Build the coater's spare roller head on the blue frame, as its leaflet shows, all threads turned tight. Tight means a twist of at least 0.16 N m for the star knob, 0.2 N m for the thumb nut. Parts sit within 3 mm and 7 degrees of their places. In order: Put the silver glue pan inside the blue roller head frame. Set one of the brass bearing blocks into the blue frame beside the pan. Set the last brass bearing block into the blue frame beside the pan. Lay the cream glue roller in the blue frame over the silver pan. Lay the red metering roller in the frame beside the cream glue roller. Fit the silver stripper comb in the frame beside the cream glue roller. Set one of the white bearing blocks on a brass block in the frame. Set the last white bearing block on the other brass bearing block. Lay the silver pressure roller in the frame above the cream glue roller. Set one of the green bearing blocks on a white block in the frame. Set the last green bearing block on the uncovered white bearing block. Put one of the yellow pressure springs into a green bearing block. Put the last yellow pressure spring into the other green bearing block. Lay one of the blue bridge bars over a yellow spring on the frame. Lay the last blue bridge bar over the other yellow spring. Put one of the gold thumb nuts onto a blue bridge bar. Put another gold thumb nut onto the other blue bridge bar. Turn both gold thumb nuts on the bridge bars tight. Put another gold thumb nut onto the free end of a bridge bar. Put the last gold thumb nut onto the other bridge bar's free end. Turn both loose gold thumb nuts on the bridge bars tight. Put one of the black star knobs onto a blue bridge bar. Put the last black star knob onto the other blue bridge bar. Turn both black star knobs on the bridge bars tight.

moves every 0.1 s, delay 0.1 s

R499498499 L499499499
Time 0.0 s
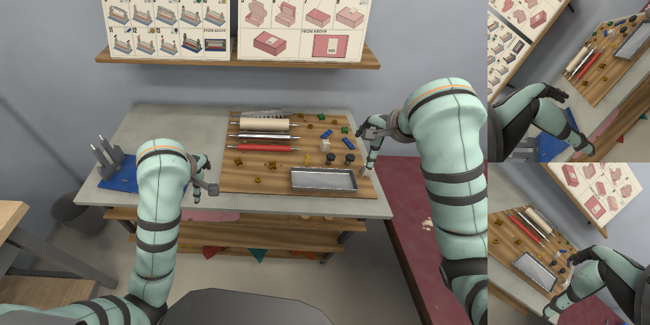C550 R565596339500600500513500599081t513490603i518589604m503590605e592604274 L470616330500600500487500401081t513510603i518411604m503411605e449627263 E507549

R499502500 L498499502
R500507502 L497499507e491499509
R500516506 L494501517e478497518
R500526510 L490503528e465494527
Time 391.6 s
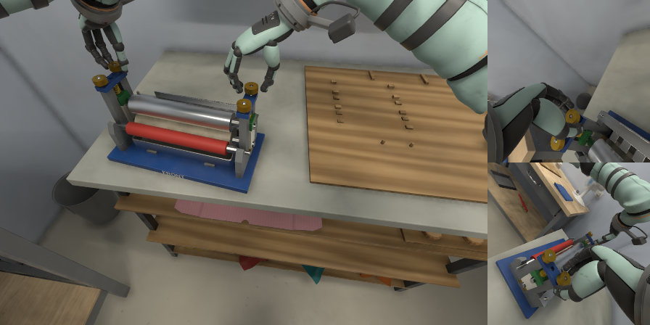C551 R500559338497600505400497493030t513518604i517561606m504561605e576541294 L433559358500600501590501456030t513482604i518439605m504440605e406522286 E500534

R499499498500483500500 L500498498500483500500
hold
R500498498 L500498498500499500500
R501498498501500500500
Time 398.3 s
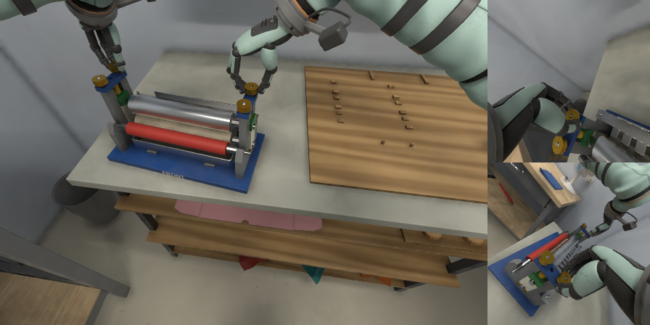C551 R500560338499600506404498526018t512523604i518554605m503554605e579540293 L433560358500600500571501429017t514475604i518445605m504445606e402524285 E500534

R499498499500550500500m500495498 L500498497500550500500t500489497
R499498499500550500500 L500498498500550500500t499489497
R500498499500550500500 L500498498500550499500
R500498500500550500500 L500498498500550499500
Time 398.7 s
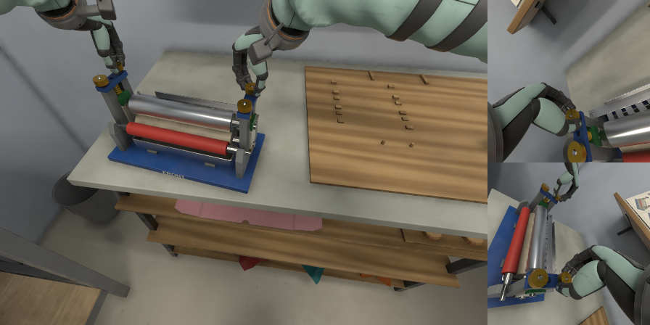C551 R499560338504600505448498585017t512524604i518553605m503554605e581528290 L433560357500600500502500400016t514475604i518446605m503445605e389533278 E500534

R500498500501550500500 L500497498500549499500
R501498500501550500500 L500498498500549499500
R501498499500550500500 L500498498500550499500
R501498499500550500500 L500498498500550499500
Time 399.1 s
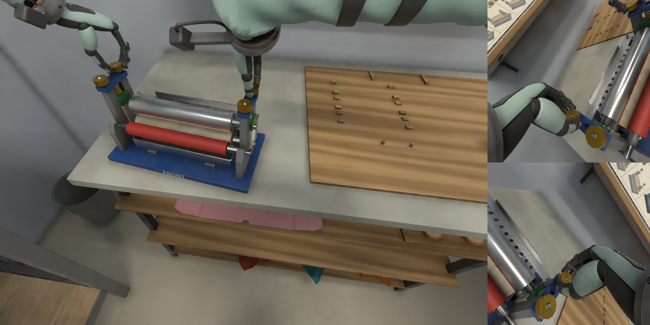C551 R499560339506600501521498598017t512524604i518553605m503554605e566513289 L433560357500600500433500426016t514475604i518446605m503445605e387540278 E500534

R502498499500548500500t502511497i500492498 L501498499500548500500
R502497499500540500500t502512496 L501498499500541500500
R501498498500530500500 L502497498500531500500
R501498498500517500500i499491497 L502497498500517500500
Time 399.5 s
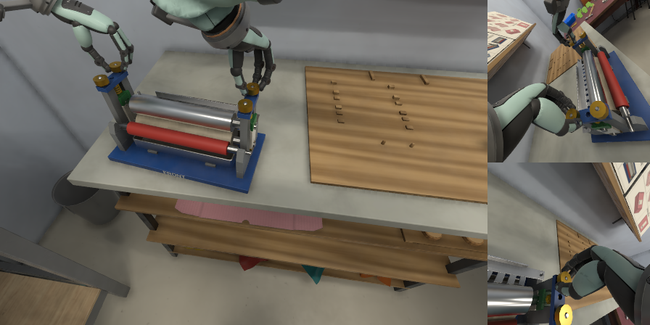C551 R500560339505600497577498564017t513524604i519553605m503554605e545505285 L433560357501600500401501483016t515475604i518446605m503445605e399541287 E500534

Rt500511497i499492497 Lt497489497
Rt500509498i499493498
Rt500511497i499492497
R501498498500499500500t500509498i499494498m501496499 Lt497491497i499506498m500504498
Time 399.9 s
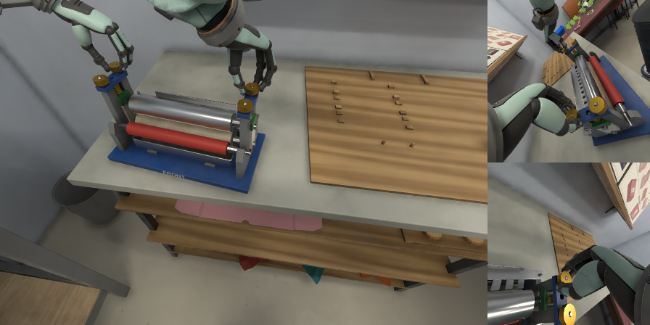C551 R500560339505600497583497556017t513524604i518553605m503554605e539505284 L432560357501600500400501492017t515475604i518446605m503446605e404540289 E500534

R501498498500497500500t500503499i500498499m500499499 L502498498499498501500t499497499i500502499m500501499
R501498498500494500500t500499500i500501500m500501500 L502497498499494501500t500501500i500499500m500499500
R501497498500486500500t500499500i500501500m500501500 L502497498500486500500t500501500i500499500m500499500
R500497497500476500500t500499500i500502500m500502500 L502497498500475499500t500502500i500498500m500498500
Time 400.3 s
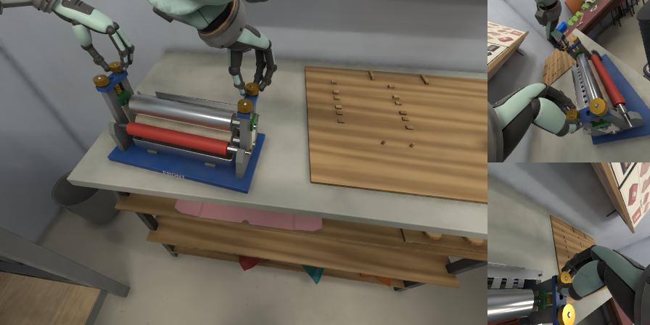C551 R500560339506600498578497562020t513523604i518555605m503555605e541505284 L433559357500600500401500486019t515477604i518445605m503445605e403540289 E500534

R500497497500463501500t500498500i500502500m500503500e541513512 L502496498499463500500t500502500i500497500m500497500e471501480
R501497497499453501500t500496500i500505500m500505500 L502496498499453500500t500505500i500495500m500495500e471496479
R502497498500449500500i500505500m500505500 L503497499500449500500t499504500i500494500e477493480
R501498498500449500500i499503500m500503500 L502497499501449499500i499497500
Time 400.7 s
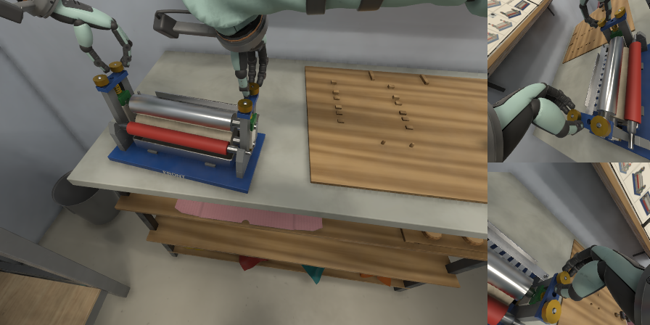C551 R499559338506600501529498596026t513520604i518559605m503559605e558509288 L433559357500600499427499431026t514480604i518441605m503441605e390540281 E500534

R501498498500449501500 L501497499501449499500t499502500
R502498498500449501500t499499500 L501498499500449499500t499501500
R503499499499449501500 L502498500500449500500
R502500499499448500500 L502499500500448500500
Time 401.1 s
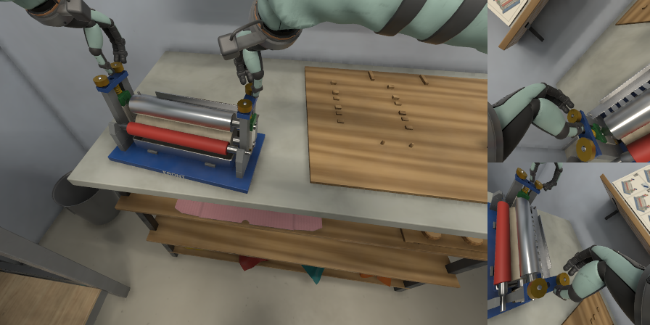C551 R499558338504600505453497588030t513518604i518561605m503561605e577523291 L433559357501600500496500400030t513482604i518439605m503439605e387534276 E500534

R502501499499448501500 L501499500500448500500
R502501499499449501500 L500499500500448500500
R501501499500449501500 L500499500500448500500
R501500499500450500500 L500499499500450501500
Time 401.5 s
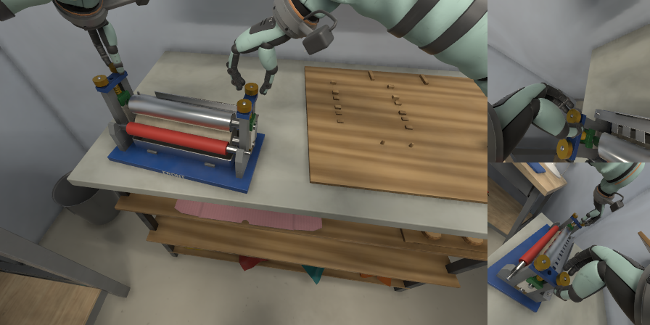C551 R500559338499600505404498529031t512518604i518561605m503561605e581537292 L433559358501600501569500427031t513482604i517439605m503439605e397526282 E500534

R500500499500458500500 L500499498499458501500
R500500498501469501500 L500499498499469501500
R500499498501483500500 L500498498500483500500
hold
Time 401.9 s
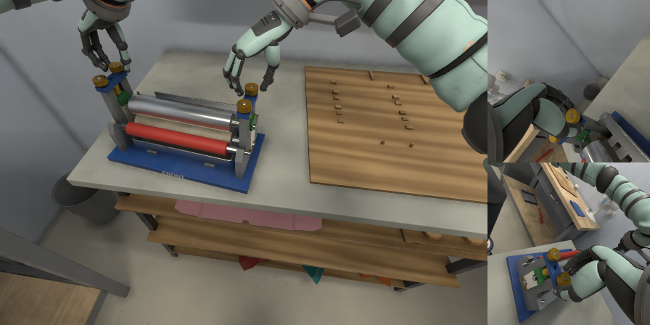C551 R500560338495600504404496473031t512518604i518561605m503561605e571542296 L433560358499600500597501475031t513482604i517439605m503439605e413519288 E500534

hold
R500499498500500500500
hold
Rt500502500i500497500m500497500 Lt500497500i500502500m500503500
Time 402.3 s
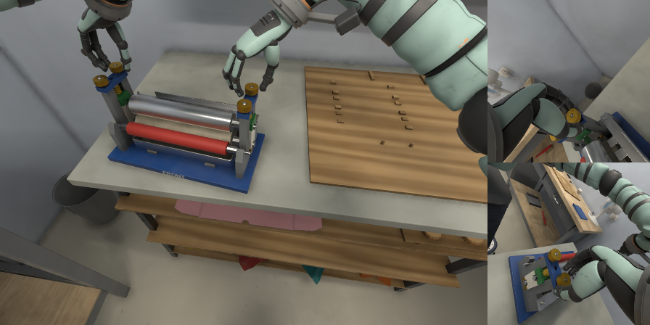C551 R500560338495600504404497471031t512518604i518561605m503561605e570542296 L433559358500600501597501477031t513482604i517439605m503439605e415518288 E500534

R501498499500501500500t500508500i500492500m500491500 L501498498500501500500t500492500i500507500m500505500
R501498498500503500500t500502500i500499500m500499500 L501498498500502500500t500495500i500510500m500505500
R500498498500505500500t501506499i500496499m501498499 L500498498500505500500t499496500i500506500m500505500
R500498498500509500500t500499500i500496500m500496500 L500499498500510500500t499496500i500498500m500506500
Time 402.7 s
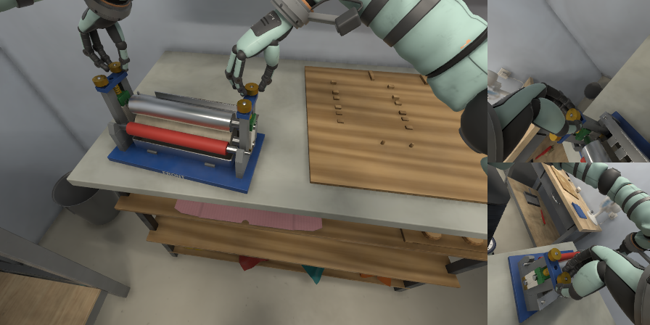C551 R500560338496600504403497474022t512522604i518557605m503557606e571542296 L433559358499600500597501474021t513477605i518444606m503443606e415518288 E500534

R500499498500519500500m500495500 L501499498500519500500t500501500i500500499m500503500
R500499499500529500500i500501500m500495500 L501498498500528500500t500495499i500506499m500501499
R500499499500539499500t501503499i500499499m500500499 L501499498500538500500t501491497i500509498m501502498
R500499499500546500500t501509498i500496498m500499499 L502499499500546500500t500492498i500507499
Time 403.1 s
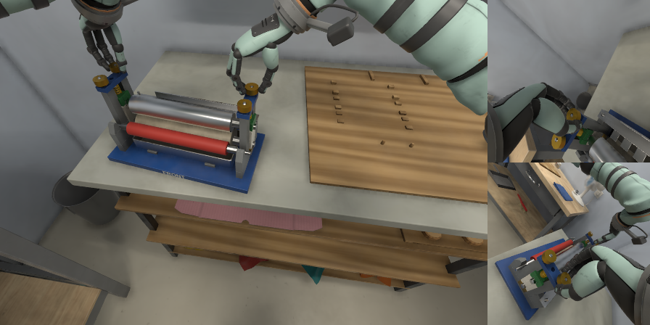C551 R500560338498600505400498509021t512521604i518555605m503554606e577541294 L433560358499600500582501443019t513476605i518444605m503445606e407521286 E500534

R500498499501549500500t501514497i500492498m500497498 L501498498500549499500t500492498m500503499
R499498499501549500500i500492498m500495498 L500498497500550499500m500504499
R499498499500549501500t501511497 L500498498501550500500t500492498i499506499
R500498500500550501500t502512497i499492498m501494498 L501498498501550500500t500491497i499508498m500505498
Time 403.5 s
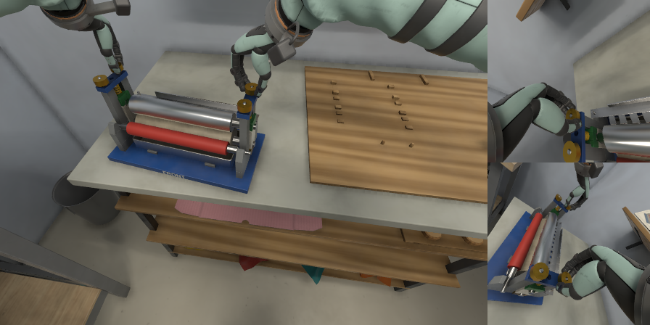C551 R499560338503600506432498574017t512524604i518553605m503555605e582531291 L433560358500600500521500402017t514475604i518445605m503445605e391531279 E500534

R500498500500550500500 L501498498500550500500t500489497
R500498499500550500500 L500498498500550500500t500489496i500508497
R501498499500550500500t502510497i499493498 L500498498500550500500
R501498499500550500500t502512497i499492498m500494498 L500498498500549500500
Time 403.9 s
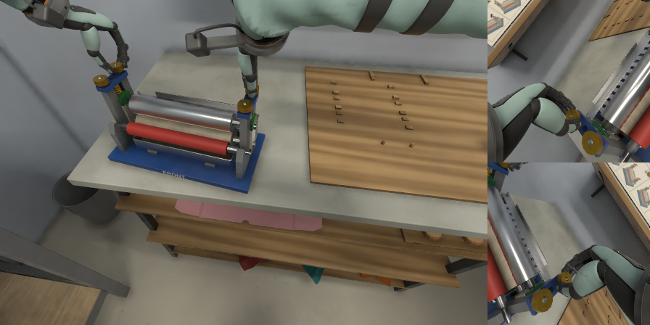C551 R499560339505600502502498600017t512524604i518553605m504555605e571517290 L433560357500600500448501415017t514475604i518446605m503445605e386538276 E500534

R501498499500550500500 L501498498500550500500
R501498499500549500500 L501498499500549500500
R501498498500541500500i500491497 L502498499500541500500
R501498498500530500500 L502497498500531501500
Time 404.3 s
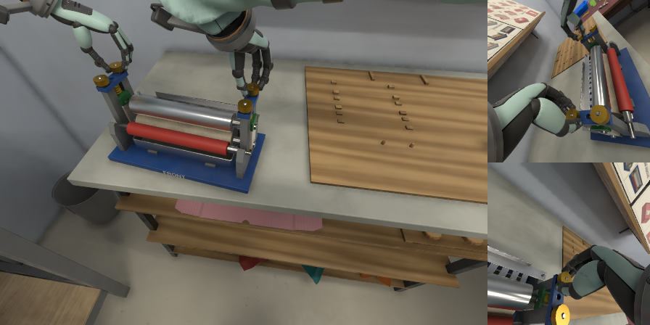C551 R500560339506600498569497573017t513524604i517553605m504554605e549506286 L433560357502600500404502471017t515475604i518446605m503446605e396542285 E500534

R501498498500516500500 L502497497500517502500
R501498497500505500500
R500498497t500510497i499494498m500495498 L502497497500501501500t497489497m501504499
Rt500508497m500496498 Lt497493498i499505499m501502499
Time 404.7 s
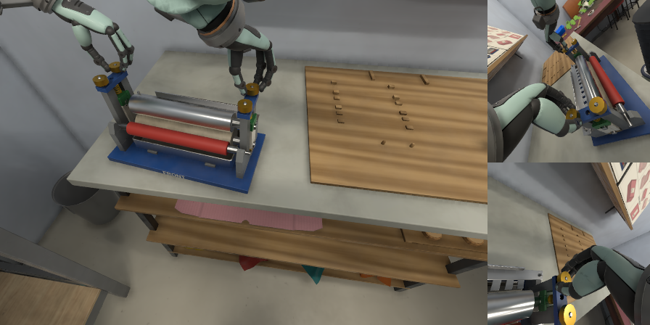C551 R500560339505600497582497557017t513524604i518553605m504554605e540505284 L432560357501600500400501492017t515475604i518446605m503446605e404540289 E500534

Rt500507498i499495498m500496498 Lt498495499i500504499
R501498497500498500500t500502500i500498500m500498500 L502498498500498501500t500498500i500501500m500501500
R501498497500494500500t500499500i501500500m501500500 L502498498500495500500t501500500i500499500m499500500
R500497497499485500500t500499500i500501500m500501500 L502497498500486500500t501500500m499499500
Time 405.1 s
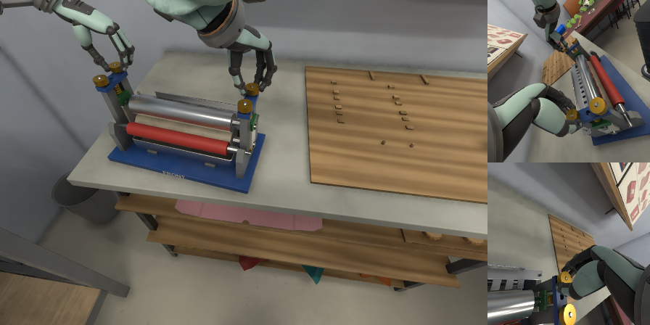C551 R500560339506600498581496558018t513524604i518554606m503555606e540505283 L433560357501600500401501490019t514477604i518446605m504445605e404540289 E500534

R500497498499475500500t500498500i500501500m500502500 L502497498500475500500t501501500i500498500m500498500
R501497498500463501500t500497500i500502499m500502499 L502496498500463500500t501501500i500497500m500497500
R501498497500454501500t500495500i500505500m500505500e553522514 L501496498500453500500t500503499i500496500m500496500
R501497497500450501500i500506500 L502497498500450500500t500503499
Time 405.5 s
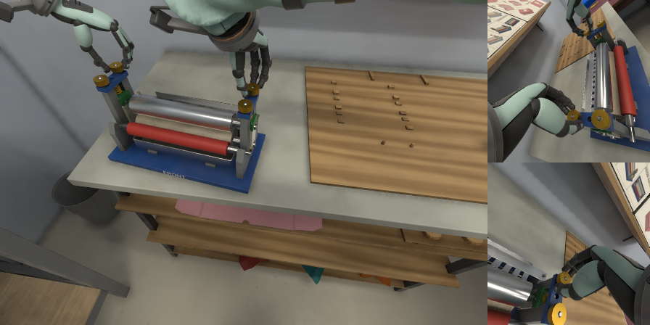C551 R500559339506600500547497588023t513521604i519557605m504557605e552506286 L433559357500600500415500447023t515478604i518443605m503443605e394542284 E500534

R501497498500449500500i499505500m500503500 L502497499500449500500m500497500
R502498499500449500500i499502500 L502497500500449499500t499502500i500498500
R502499499499449500500i499500500 L501498500501449499500t498501501
R502499499499448501500i500499500 L501498500501449500500t498501501
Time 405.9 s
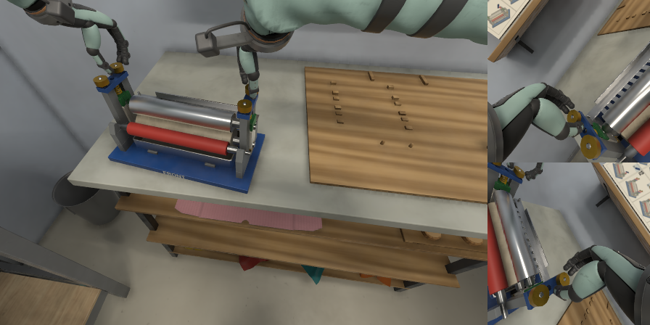C551 R499559338505600504471497596031t513518604i518562605m504561605e573519290 L433559358500600500477500403029t514481604i518440605m503440605e386536277 E500534

R502499499499448501500 L501498500500448500500
R502500499499449501500 L501499500500448500500
R502501499500449501500 L501499500500448500500
R501501498500448501500 L500499499500448500500
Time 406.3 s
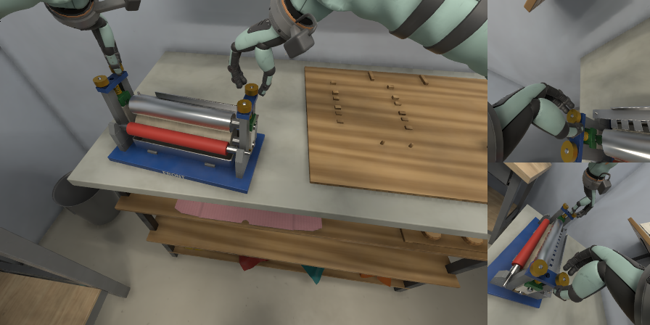C551 R500559338501600506412498547031t513518604i518561605m504561605e582534292 L433559358500600501553500415030t513482605i518439605m503439605e393528281 E500534

R501501499500450500500 L500500499500450501500
R500501499500458500500 L500499499499458501500
R500500498500469500500 L500498498500469500500
R500499498501483500500 L500498497500483500500
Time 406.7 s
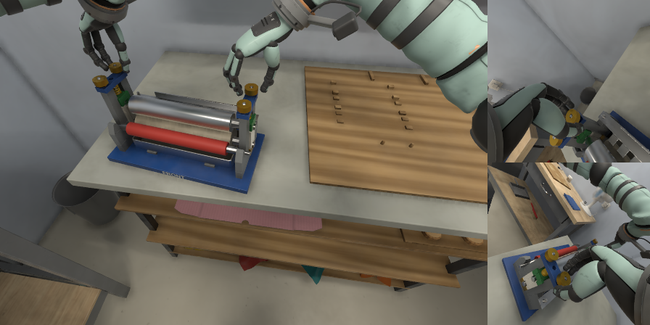C551 R500560338496600504402497481031t513518604i518561605m504561605e573542295 L433560358500600501595501467030t513482605i518439605m503439605e410520287 E500534

hold
hold
L501498498500500500500
hold
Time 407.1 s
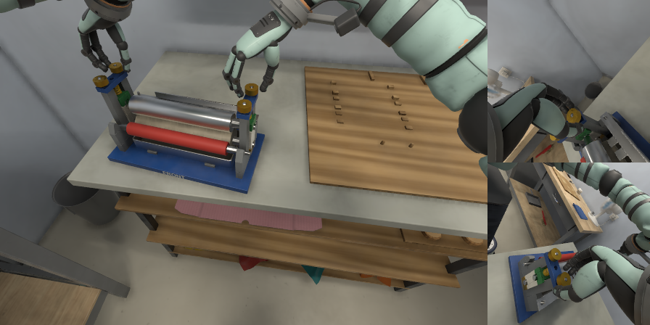C551 R500560338496600505404497471031t513518604i518561605m504561605e570542296 L433560358499600501597501477030t513482605i518439605m503439605e415519289 E500534

Rt500502500i500497500m500497500 Lt500497500i500502500m501503500
R500498498500501500500t500508500i500491500m500491500 L500499499500501500500t500495500i500508500m501505500
R500498498500502500500t500502500i500499500m500499500 L500499499500502500500t500495500i500510500
R501498499500505500500t500506499i500496499m500498499 L500498498500505500500t500495500i500505500m500505500
R500499498500509500500t500510498i500495498m500498499 L501498498500510500500t500496500i500499500m500505500
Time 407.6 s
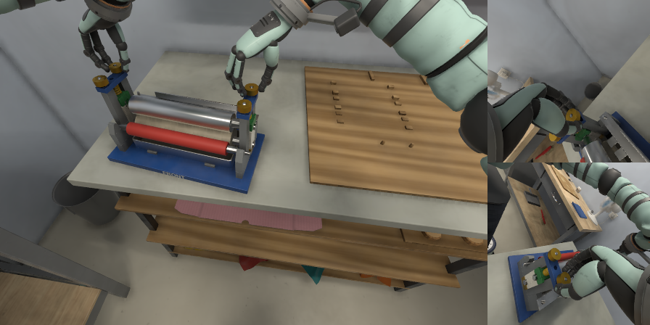C551 R500560338496600505404497474023t513521604i518556606m504557605e571542296 L433560358499600500597501474021t513478605i518445606m504444605e415519288 E500534

R500499498500519500500t501513497i499492498m500496499 L502498498500519500500t500501500m500505500
R500498498500529500500 L501499498500529500500t500496499i499507499m500501499
R499498498500539500500t502513496i499493498m500497499 L501499498500539499500t500492497i499511497m500503498
R499499499500546500500t502513497i500492498m500496499 L501499498500546499500t501487496i499512497m500504497
